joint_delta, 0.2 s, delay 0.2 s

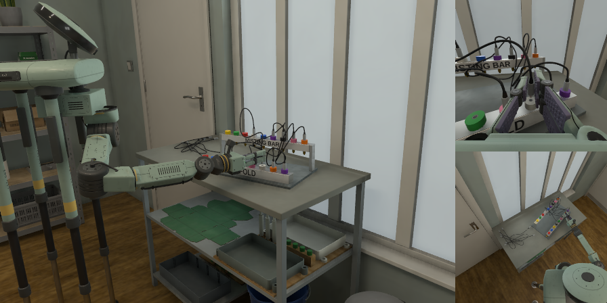R joints 87 80 -97 110 -142 -4 40, 842 -121 902, 89 45 0, 45 -89 0, 11. Torso joints 573. Base. Camera 677 -1476 1313, 3 96 -27, 100 -4 -4

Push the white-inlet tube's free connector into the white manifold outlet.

R499477497495489495482489 B500500500
